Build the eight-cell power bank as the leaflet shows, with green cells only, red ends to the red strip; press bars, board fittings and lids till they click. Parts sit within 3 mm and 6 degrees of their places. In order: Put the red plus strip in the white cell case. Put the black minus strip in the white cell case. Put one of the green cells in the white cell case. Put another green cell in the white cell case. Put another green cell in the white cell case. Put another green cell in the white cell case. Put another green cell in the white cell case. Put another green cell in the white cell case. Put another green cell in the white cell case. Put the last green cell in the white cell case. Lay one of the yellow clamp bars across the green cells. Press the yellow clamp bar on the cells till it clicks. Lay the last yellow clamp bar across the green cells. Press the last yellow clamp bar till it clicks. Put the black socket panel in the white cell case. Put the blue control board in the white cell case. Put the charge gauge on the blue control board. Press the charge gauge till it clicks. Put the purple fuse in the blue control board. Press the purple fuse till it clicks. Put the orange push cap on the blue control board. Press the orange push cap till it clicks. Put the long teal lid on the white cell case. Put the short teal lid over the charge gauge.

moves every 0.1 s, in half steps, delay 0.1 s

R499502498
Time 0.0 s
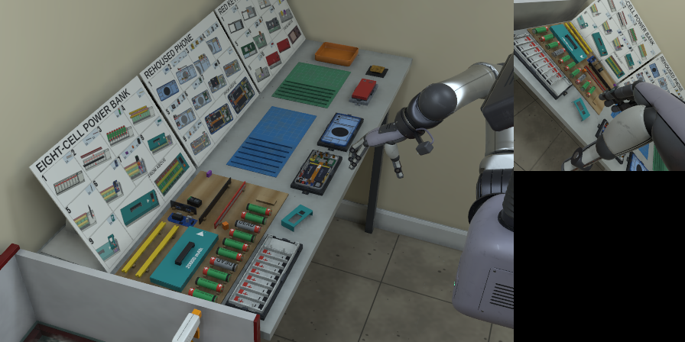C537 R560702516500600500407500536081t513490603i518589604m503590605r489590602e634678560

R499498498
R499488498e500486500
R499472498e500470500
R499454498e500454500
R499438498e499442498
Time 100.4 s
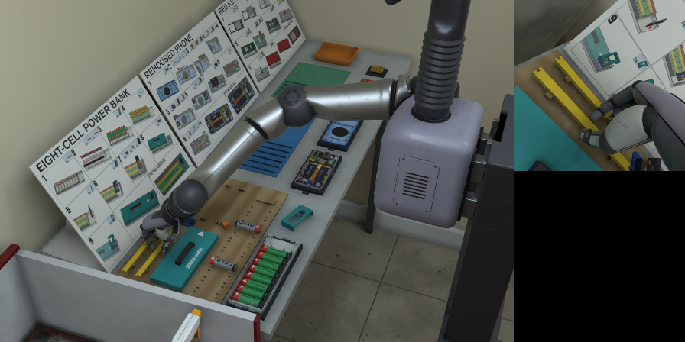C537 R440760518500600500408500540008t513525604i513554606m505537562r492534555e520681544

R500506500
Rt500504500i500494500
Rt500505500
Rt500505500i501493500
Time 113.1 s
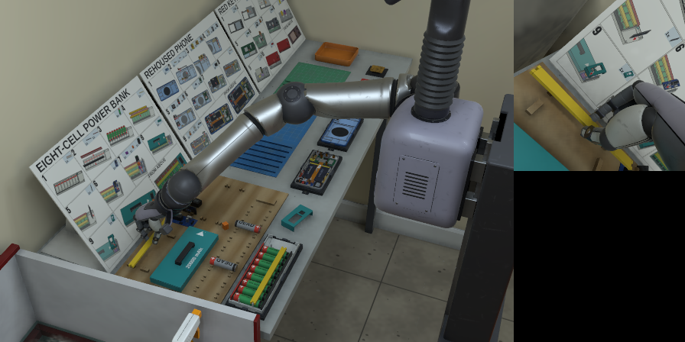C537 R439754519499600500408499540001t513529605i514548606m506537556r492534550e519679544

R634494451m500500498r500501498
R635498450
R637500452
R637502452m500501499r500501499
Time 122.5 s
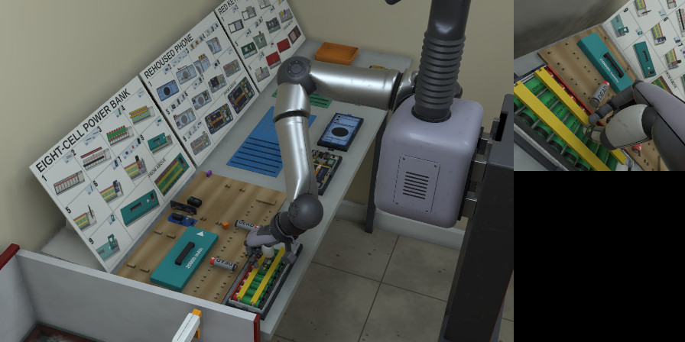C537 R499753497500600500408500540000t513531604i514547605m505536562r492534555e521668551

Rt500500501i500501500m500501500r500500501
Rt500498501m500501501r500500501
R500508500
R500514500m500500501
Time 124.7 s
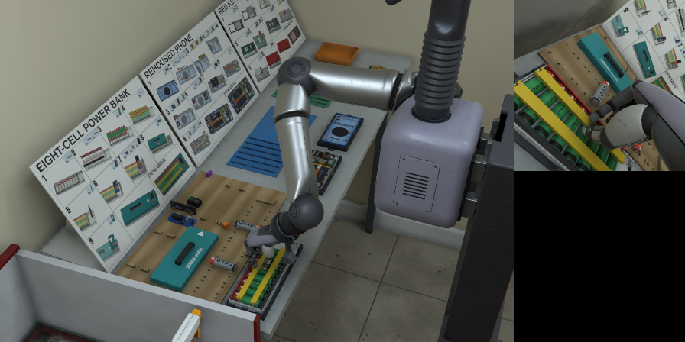C537 R499753497500600500408500540000t513531604i513550606m505537563r492533556e521668551

Ri500498499
Ri500499500
hold
Rt500496501i500506501m500500502
Rt499484503i500516503m499503517
Rt500471502i503531502m498520536
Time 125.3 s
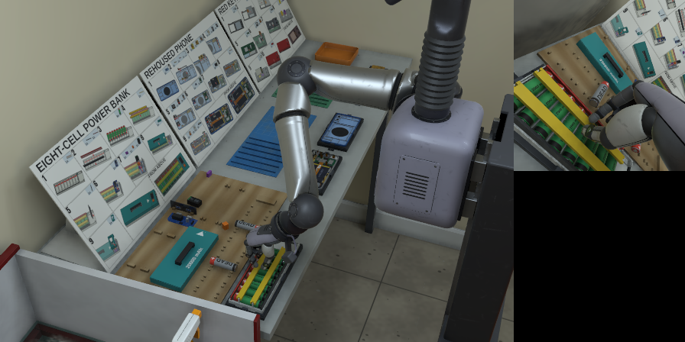C537 R499753497500600500408500540002t513529605i513550606m505537564r492533556e521668551

Rt501469499i505528499m500541539
Rt501477497i505524496m501549525
Rt500483496i504514497
Ri503511497m501517500
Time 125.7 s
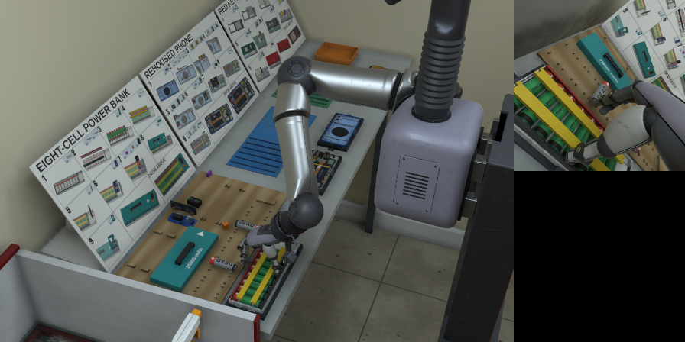C537 R499753497500600500408500540069t513498605i518580607m505579606r492533556e521668551

Rm500506500
Rm500503500
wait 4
R495496506
R486490518500496500500t500509502i500496501m500496500
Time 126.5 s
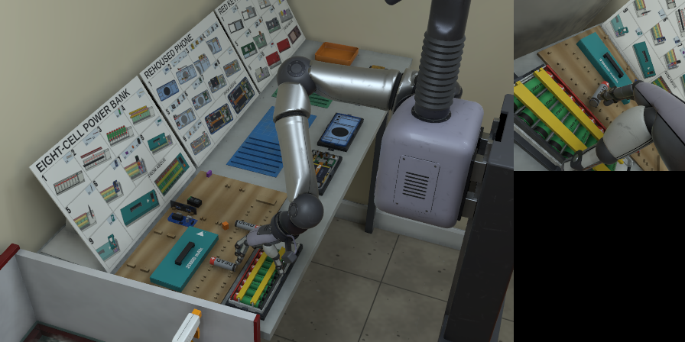C537 R499753497500600500408500540081t513490603i520587605m505590605r492533556e521668551

R469486539503476500500t500517502i500488501m500488500
R450488560506454501500t500516501i500489500
R435494580508436501500t500511500m500489500
R423498594508426501500t500509500i500494499m500488500
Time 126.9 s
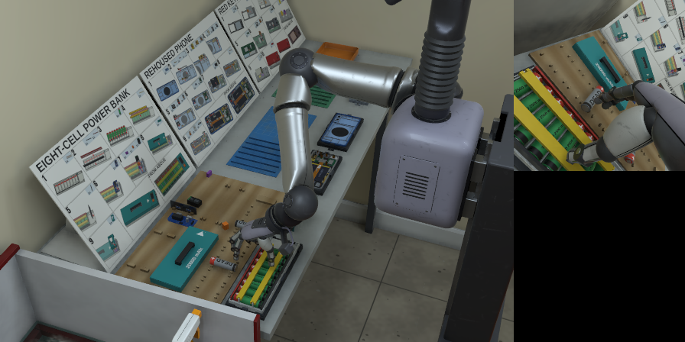C537 R495751502500600501405500531063t513503605i520576607m505580605r492533556e523664556

R419500602510422503500t500514500i500490500m500488500e551456577
R415500607510420503500t500514500i500489500m500488500e549464568
R415500607508422504500t500511500i500489500m500488500
R414500608508422507500t500504500i500488500m500488500
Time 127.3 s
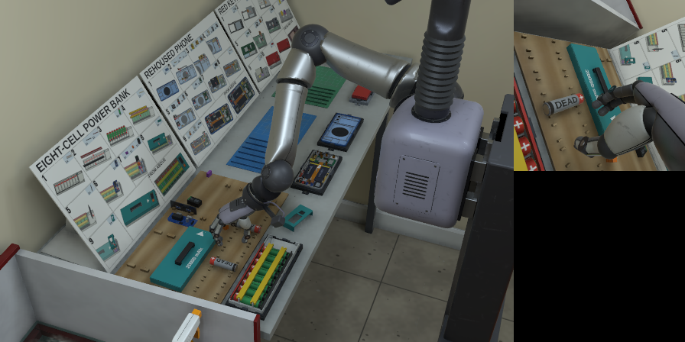C537 R483751517498600506400499490037t513517605i520567606m505567606r492533556e530656568

R414500608508422507500t500503500i500494500m500494500
R414500608506420508500t500504500i500493500m500494500
R415500607506418508500t500504499i500498499m500498499r500500499
R419502604504418509500t501508498i500495499m500496499r500500498
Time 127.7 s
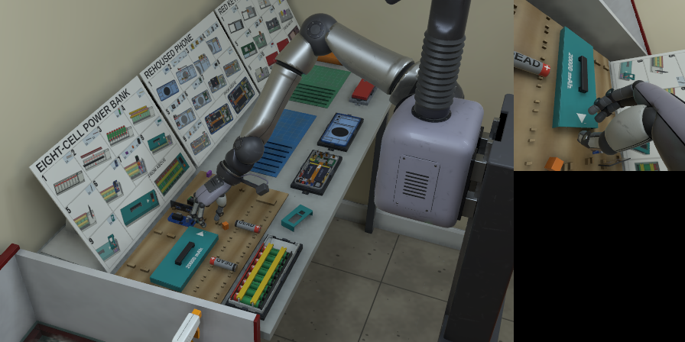C537 R468751534492599508414497450022t513522605i520557606m505556606r492533556e533653572

R427506598503424508500t500501500i500499500m500499500r500501500
R438512587505434506500r500500501
R457520563504454505500
R475524539
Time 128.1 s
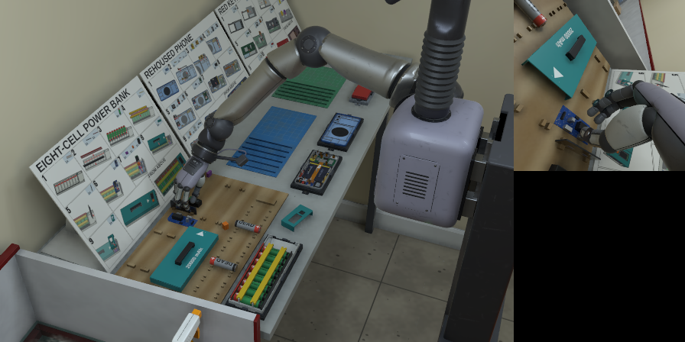C537 R456751550484599505442495419015t513526604i520554605m505554605r492534555e531662571

R487520520
hold
hold
hold
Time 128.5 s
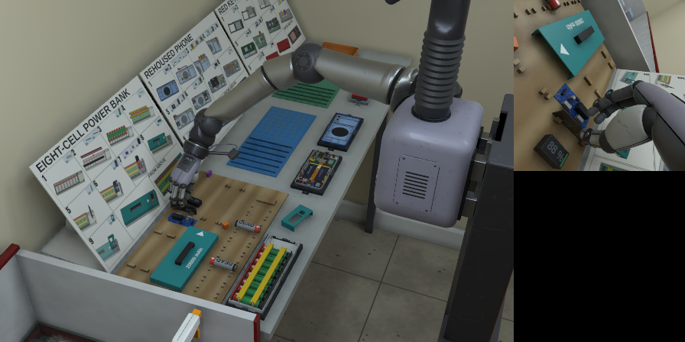C537 R452754555483598504451495413016t513525605i520554606m505554606r492533556e529670569

hold
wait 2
R500512500
R498522501
R498530501
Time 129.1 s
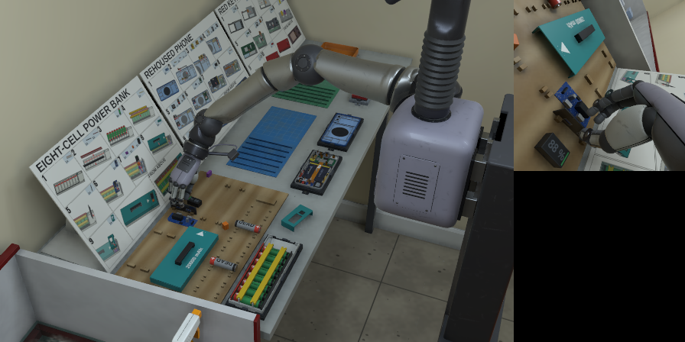C537 R452755555482598504451495413016t513525605i520554606m505554606r492533556e529670569

R500530500
R500520500500502500500
hold
hold
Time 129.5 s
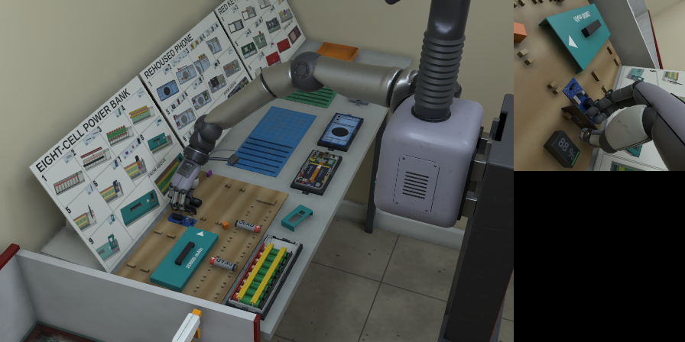C537 R452759556483598504451495413016t513525605i520554606m505554606r492533556e528674568

Rt500505500i500495500m500495500
Rt500506500i500494500
Rt500506500i500494500m500494500
Rt500506500i500494500m500494500
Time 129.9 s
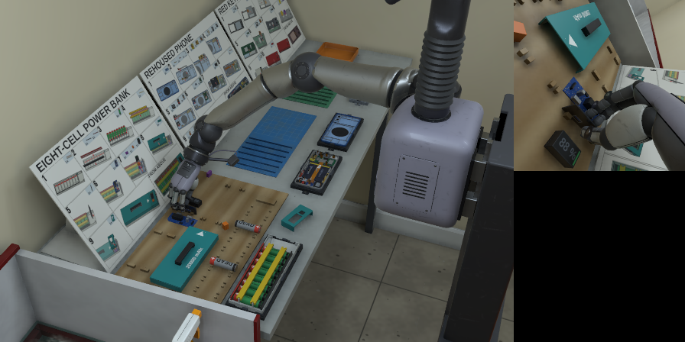C537 R452759556483598504451495413008t513529605i520550606m505550606r492533556e528674568

Rt500506500i500494500m500494500
Rt500506500i500494500m500494500
Rt502517493i498491496m499492495r500501499
Rt504531482i496485492m499485490r500500497
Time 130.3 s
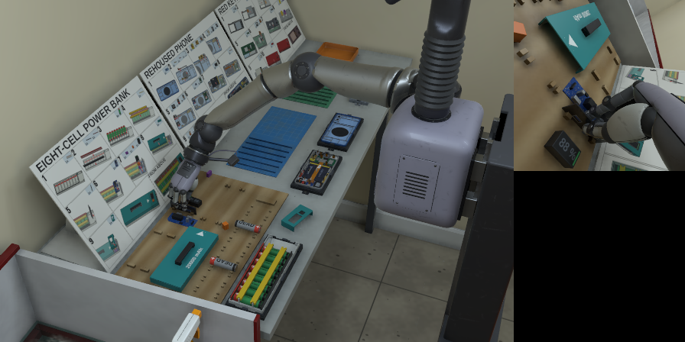C537 R452759556482598504451495413000t513533606i520544606m505545607r492533556e528674568

Rt507541469i494481487m498480484
R502490499m499481487
R503476498t508540471i495479488m499479486r500500498
R517458489t508539473r500500498
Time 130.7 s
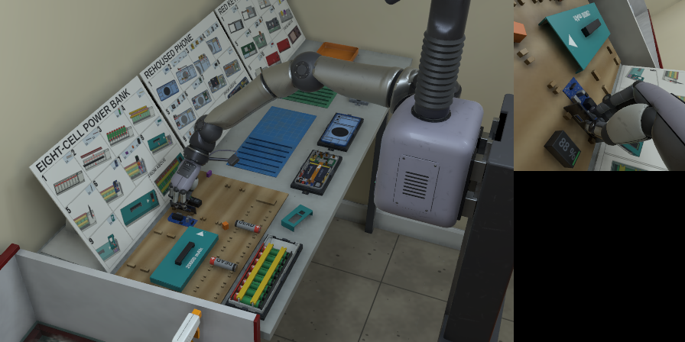C537 R452758556483598504451495413000t512536604i520543605m505545605r492533553e528674568

R540450480m498478485r500500498
R571458464r500500498
R600472449
R620486439t507539472r500500498
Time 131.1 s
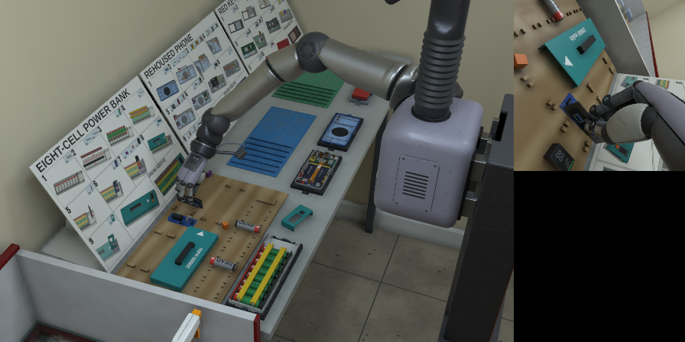C537 R459752552482598504450495413000t512536604i520543605m505545605r492534550e531664572

R627494436
R630498434
R631498431r500501499
R631498431
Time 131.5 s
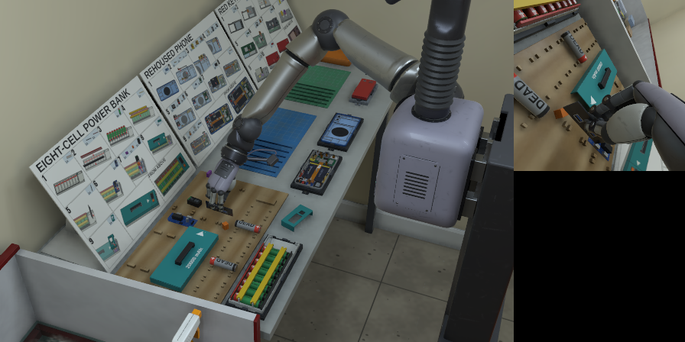C537 R478750543482598505450495413000t512536604i520543605m505545605r492534549e541655581

R629500432
R629502435499498498500r500501499
R623502437e548516537
R607506446e539522531
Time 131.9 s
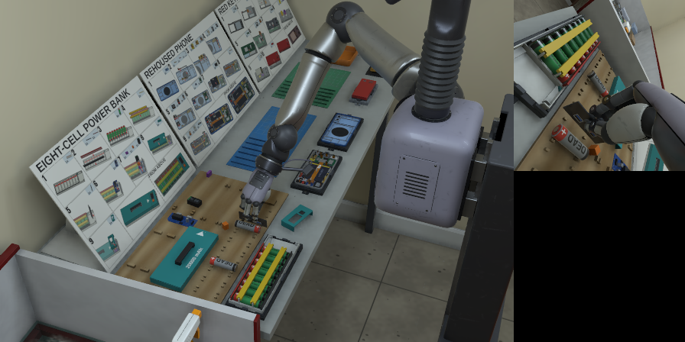C537 R498750533482598504451495413000t512536604i520543605m505545605r492535548e549653587

R589510455e529530525
R563518467t508539472r499501499e521536521
R541524479e510534513
R523522487e507530510
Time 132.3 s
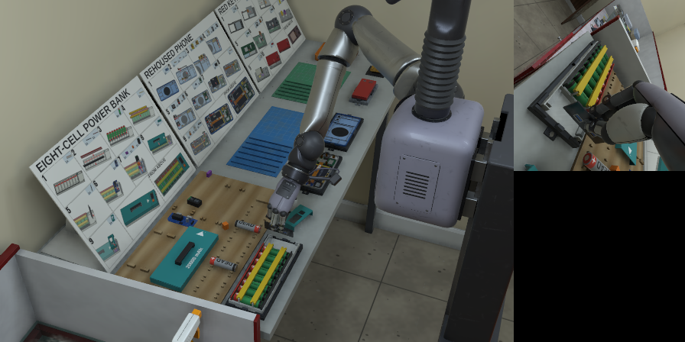C537 R512752526482598504451495413000t512536604i520543605m505545605r491536547e555657592

Re501512504
hold
hold
hold
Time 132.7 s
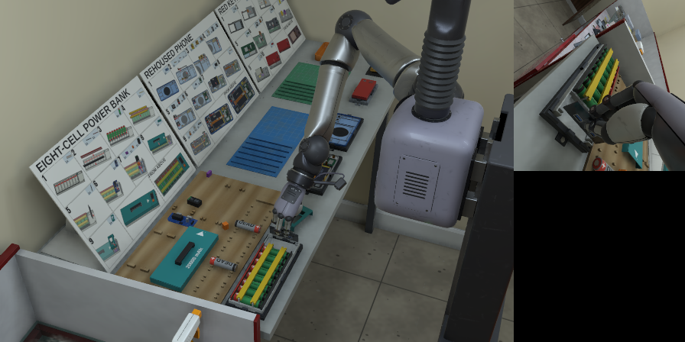C537 R514754525483598504451495413000t513536604i520543605m505545605r491536547e555661593

hold
R500502500498498501500
R501502502494496502500
R500502503488494504500
R501502504485494506500
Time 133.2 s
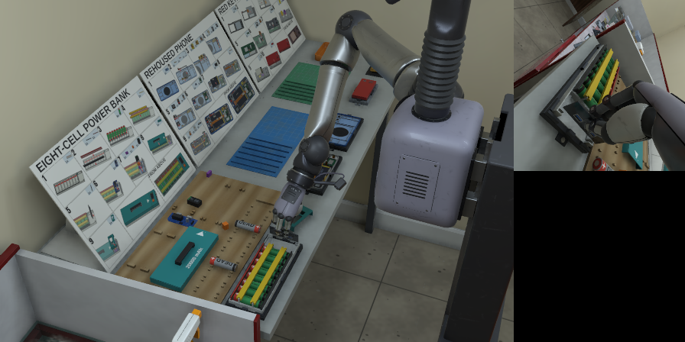C537 R514754525482598503452494413000t513536604i520543605m505545605r491536547e556661593

R501504504485494506500
R502504506488496504500
R502508503
R500510500496498501500
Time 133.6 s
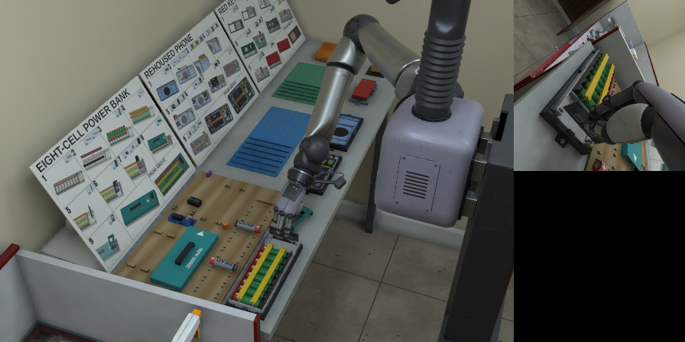C537 R514754525479598495455486412000t513536604i520543605m505545605r491536547e561665596

R499512498
R499514498
R500516500
R502518499
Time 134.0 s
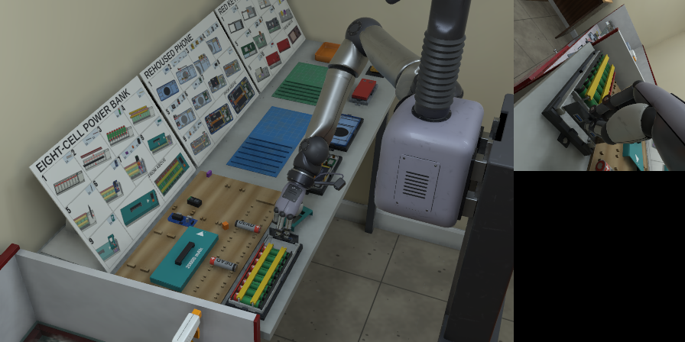C537 R514755526479598492456484412000t513536604i520543605m505545605r491536547e562667596

R502516499
hold
hold
hold
